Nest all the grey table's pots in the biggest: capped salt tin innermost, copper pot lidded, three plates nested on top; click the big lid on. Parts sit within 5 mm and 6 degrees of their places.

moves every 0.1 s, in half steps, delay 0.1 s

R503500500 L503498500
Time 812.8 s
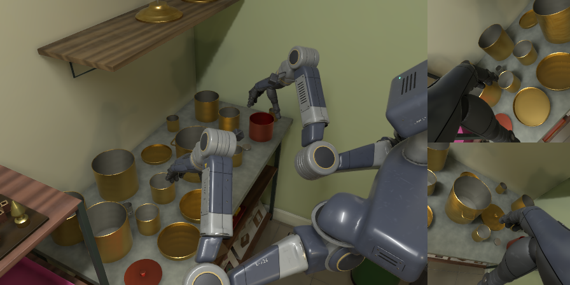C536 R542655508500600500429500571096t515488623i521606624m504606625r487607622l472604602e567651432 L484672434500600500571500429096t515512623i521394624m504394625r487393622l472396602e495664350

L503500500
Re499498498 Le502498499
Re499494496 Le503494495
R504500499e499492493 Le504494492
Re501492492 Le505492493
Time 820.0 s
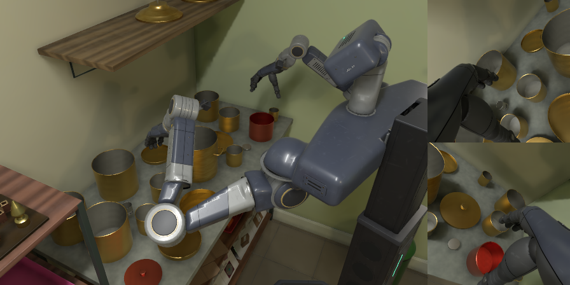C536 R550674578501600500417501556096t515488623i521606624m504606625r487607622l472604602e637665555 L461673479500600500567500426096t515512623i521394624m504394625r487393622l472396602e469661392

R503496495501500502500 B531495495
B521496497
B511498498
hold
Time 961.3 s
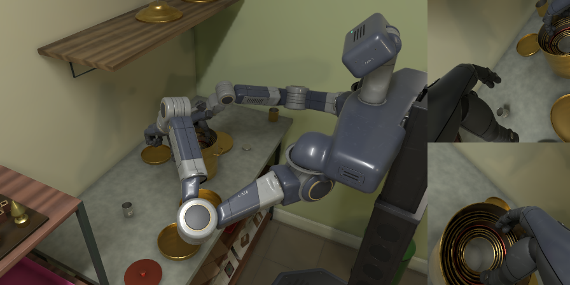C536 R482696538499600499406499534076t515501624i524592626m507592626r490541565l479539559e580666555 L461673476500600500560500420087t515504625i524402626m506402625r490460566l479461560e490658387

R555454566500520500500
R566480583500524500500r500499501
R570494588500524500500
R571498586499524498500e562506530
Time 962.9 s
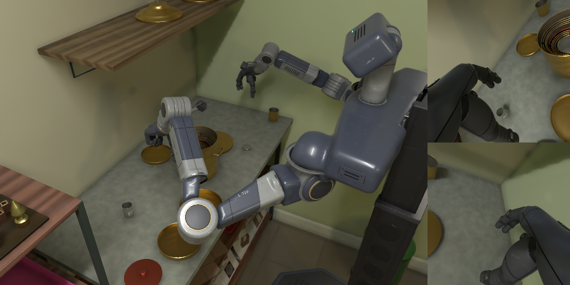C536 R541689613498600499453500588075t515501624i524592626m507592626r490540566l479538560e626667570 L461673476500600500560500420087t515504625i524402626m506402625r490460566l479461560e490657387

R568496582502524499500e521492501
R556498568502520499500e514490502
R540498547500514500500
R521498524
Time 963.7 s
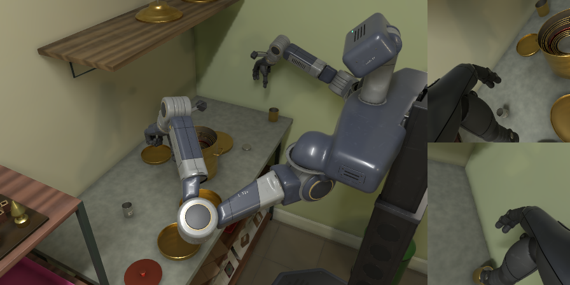C536 R555688629498600499467500594075t515501624i524592626m507592626r490540566l479538560e630665570 L461673476500600500560500420087t515504625i524402626m506402625r490460566l479461560e490657387

hold
R499498496
hold
R499498496
hold
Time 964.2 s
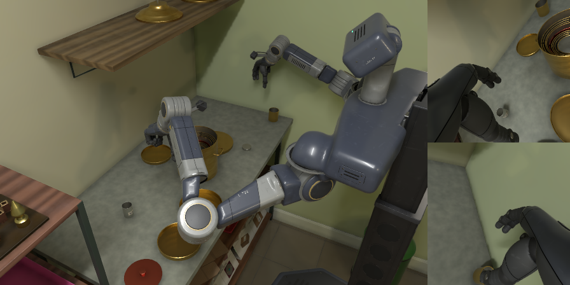C536 R554688629498600499467500594075t515501624i524592626m507592626r490540566l479538560e630665570 L461673476500600500560500420087t515504625i524402626m506402625r490460566l479461560e490657387

hold
hold
B501499503
B503498513
B506495527
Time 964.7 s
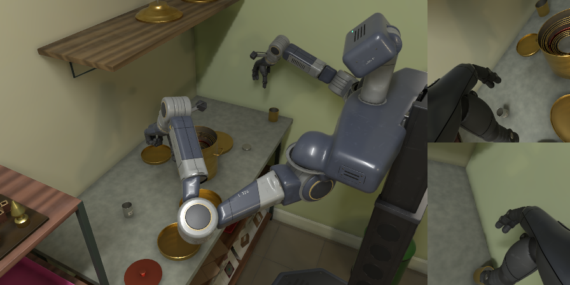C536 R553688628498600499466500594075t515501624i524592626m507592626r490540566l479538560e628665571 L461673475500600500561500421087t515504625i524402626m506402625r490460566l479461560e490657386

B509493541
B512491552
B514489561
B516488567
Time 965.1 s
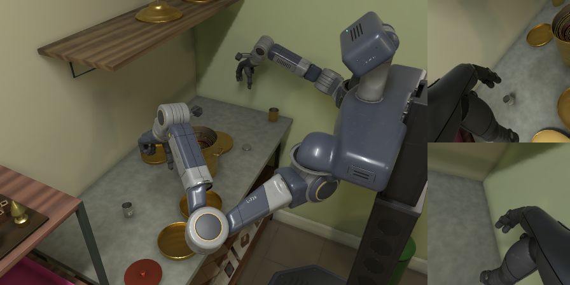C536 R527688625498600499454500589075t515501624i524592626m507592626r490540566l479538560e606665579 L456673461500600500571500429087t515504625i524402626m506402625r490460566l479461560e499657375

B517488571
B517488572
B516488570
B515489565
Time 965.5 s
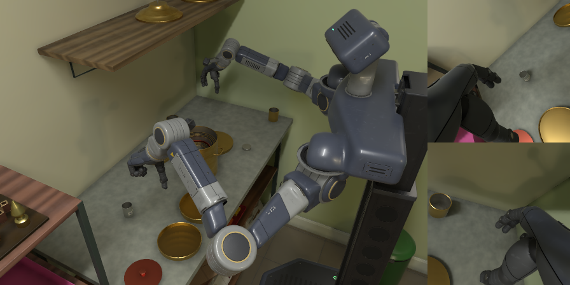C536 R486689612499600498436500577075t515501624i524592626m507592626r490540566l479538560e574665584 L453673436500600500585500447087t515504625i524402626m506402625r490460566l479461560e514658361

B513490557
B510492547
B508494535
B505497522
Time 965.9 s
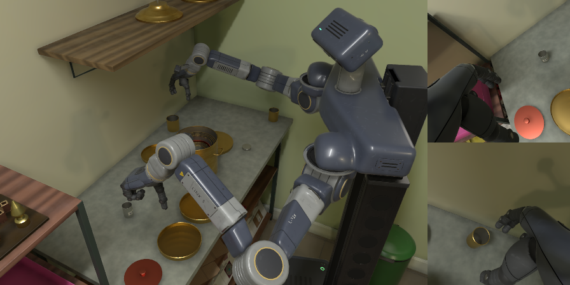C536 R459689596499600498424500565075t515501624i524592626m507592626r490540566l479538560e552665584 L455673418500600500592500461087t515504625i524402626m506402625r490460566l479461560e526658354

hold
hold
hold
hold
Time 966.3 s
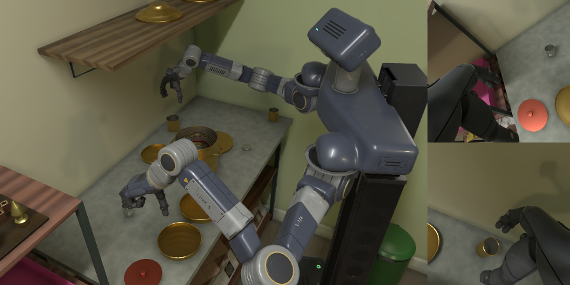C536 R455688593499600498422500563075t515501624i524592626m507592626r490540566l479538560e550665583 L455673414500600500593500464087t515504625i524402626m506402625r490460566l479461560e527658353

hold
hold
hold
hold
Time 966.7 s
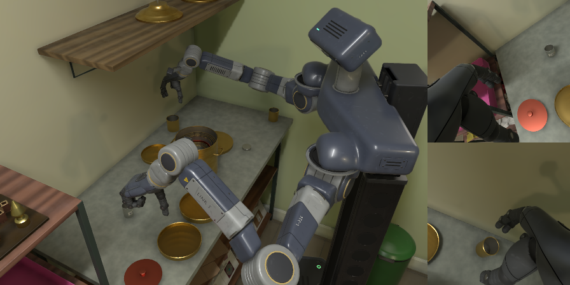C536 R455688593499600498422500563075t515501624i524592626m507592626r490540566l479538560e550665583 L455673415500600500593500463087t515504625i524402626m506402625r490460566l479461560e527657353

R500518516i500501500
R495542532t500507500i499497500m500497499r500500499l500501499
R490566549502500499500t500503500i500497500m500498500r500501500l500501500
R486578560t500508500i500496500m500496499r500500499
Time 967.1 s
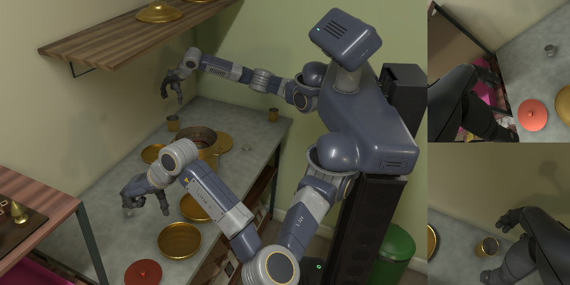C536 R454695598499600498422500563071t515505624i524590626m507590625r490540566l479539559e550668582 L455673414500600500593500464087t515504625i524402626m506402625r490460566l479461560e527657353

R487584564t500499500i500499500m500499500r500500501
R489580563503500500500i500501500e487516487
R491566550i500501500e486508488
R494546538m500501500
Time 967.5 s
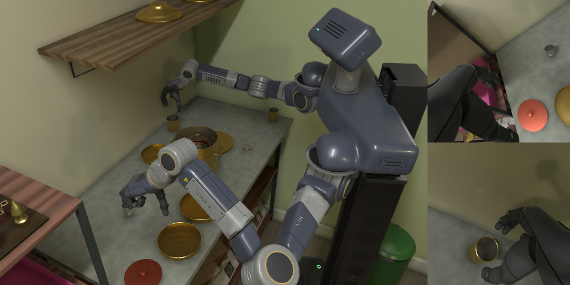C536 R451713612501600499422501563069t515505624i524589626m507589625r490540566l478539560e548672580 L455673415500600500593500464087t515504625i524402626m506402625r490460566l479461560e527657353

R497524518
R501506504
hold
hold
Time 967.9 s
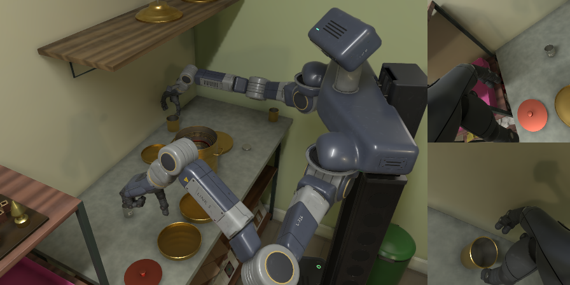C536 R450718615500600500422500563070t515505624i524589626m507589625r490540566l478539560e547673579 L455673415500600500593500464087t515504625i524402626m506402625r490460566l479461560e527657353

hold
hold
R502514499500498500500
R500530497
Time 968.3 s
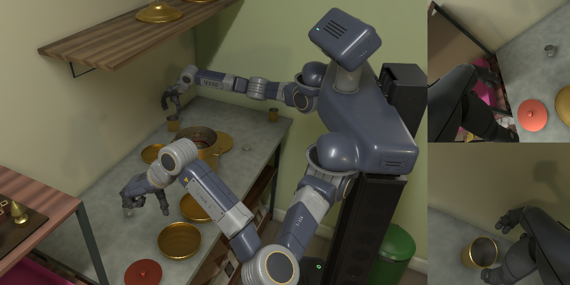C536 R450719616500600500422500563070t515505624i524589626m507590625r490540566l478539560e547673579 L455673415500600500593500464087t515504625i524402626m506402625r490460566l479461560e527657353

R499534498
R500532500
R502530499501500502500
R503524498
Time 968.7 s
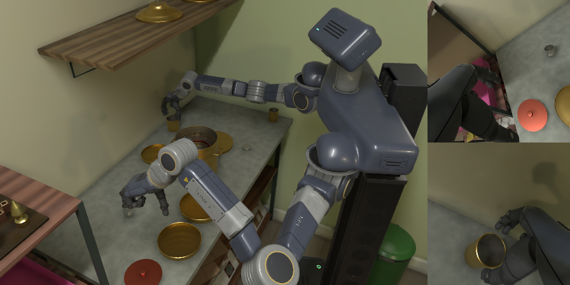C536 R449727615500600500422500562070t515505624i524589626m507590625r490540566l478539560e546676577 L455673415500600500593500464087t515504625i524402626m506402625r490460566l479461560e527657353

R503512498
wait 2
R503498500
hold
Rt500508500i500492500m500492500
R502498499t500511500i500489500m500488500
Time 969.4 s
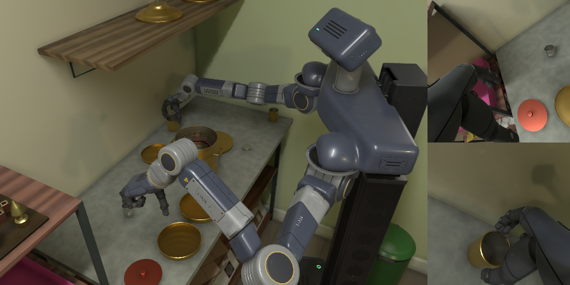C536 R450729615500600500422500562069t515505624i524589626m507589625r490540566l478539560e546677577 L455673415500600500593500464087t515504625i524402626m506402625r490460566l479461560e527657353

Rt500501500i500501500m500499500
Rt500512499i499497500m500496499r500500498l501500499
Rt502529495i499488499m499488498r500500497l500500497
Rt503542488i498479497m499480495r500500497l501500497
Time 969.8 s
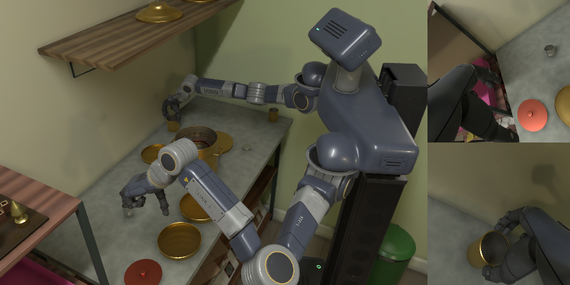C536 R450729615500600500422500562056t515513624i523583626m507584625r490540565l479539559e546677577 L455673415500600500593500464087t515504625i524402626m506402625r490460566l479461560e527657353

R502490499i499480497m499479495r500500497
R503476500t503540488i498477496m500476494r500500497l501501498
R503466500t503537489i498478496m500477494r500500497l500500498
R503464500t502533492i498481497m500481496r500500497l500500498
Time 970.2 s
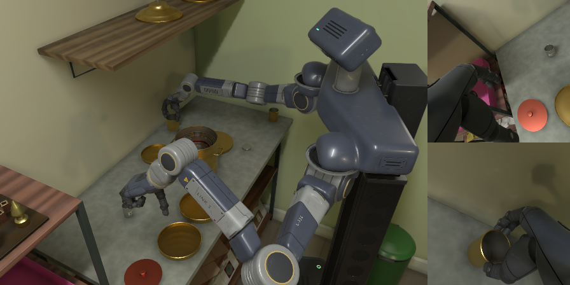C536 R450726616500600500422500562053t515514624i524582626m506583625r490540562l479540556e546676578 L455673415500600500593500464087t515504625i524402626m506402625r490460566l479461560e527657353

R502472499t501528494i498485498m500485497r500500497l500500498
R502486499t501523496i499489499m500488498l500501498
R502496499499500498500t500518497i499491499m501490498r500501498l500501498
Rt500515498i499492500m501491499r500501498l500501498
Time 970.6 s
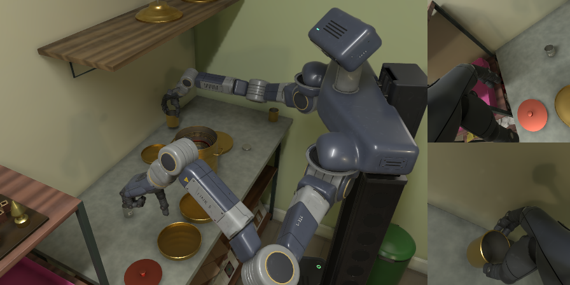C536 R450721616500600500422500562054t515513625i524582625m506582625r490540558l478541553e546675578 L455673415500600500593500464087t515504625i524402626m506402625r490460566l479461560e527657353

Ri499493499
R507488487t501521497i499490499m500488498r500501499l500501499
R515470470501494502500t502527495i499487499m500485497e521498514
R523450451501490502500t502530494i498486498m500484496r499502499
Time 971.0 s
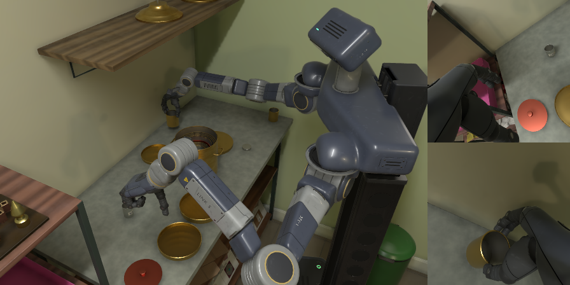C536 R450720614500600500421500562054t515513624i524582625m507582625r490541557l478542551e549675579 L455673415500600500593500464087t515504625i524402626m506402625r490460566l479461560e527657353

R530434432500486500500
R533424423499484498500t502529494m499485496
R535422421499484498500
R535422421500484500500t502528495i499488499m500486497e518480516
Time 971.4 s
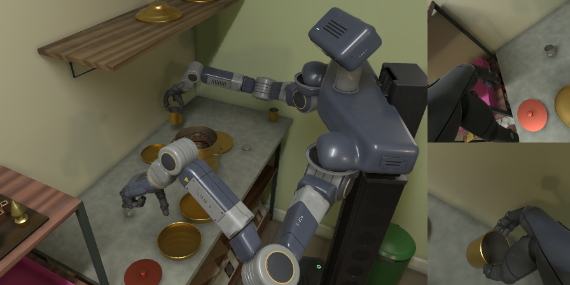C536 R456705599500600501415500553054t515512624i524581625m506582625r490543556l478542551e556674583 L455673415500600500593500464087t515504625i524402626m506402625r490460566l479461560e527657353

R535422421500482500500
R533424420500482497500
R534426417499484498500t502526495m500487497
R537438412500484500500e497478505
